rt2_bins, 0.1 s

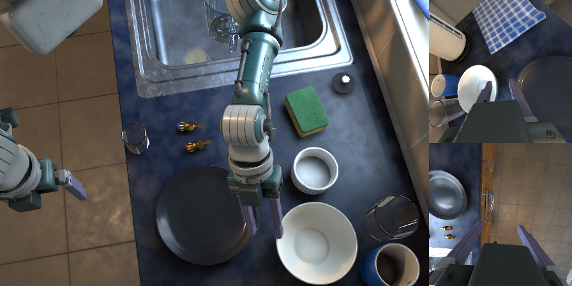R 394 -34 184, 0 0 -100, 0 -100 0, 80. L 493 307 102, 57 10 -82, -32 -89 -33, 38. Camera 602 200 903, -34 6 -94, 18 98 0

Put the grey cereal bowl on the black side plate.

0 128 128 128 128 128 128 0 124 132 128 128 128 128 135
